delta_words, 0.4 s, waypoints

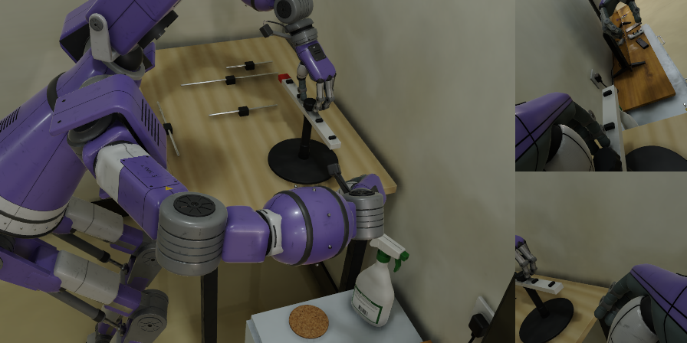R 201 804 899, -42 67 61, 83 0 56, 39, tips 15 20 125, 21 74 126, 4 74 125, -12 75 122. L 167 813 1225, 0 100 0, -64 0 77, 34, tips 15 -22 124, 24 -72 126, 6 -72 126, -10 -41 66. Base. Camera 997, 3 65 76, 100 -5 0

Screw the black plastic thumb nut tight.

R right 0 tipaway 0 open 1t500500500i499500500m500500500r500500500 L left 1 near 1 ccw 36 open 1t500500500i500500500m500500500r500500500 B500500500
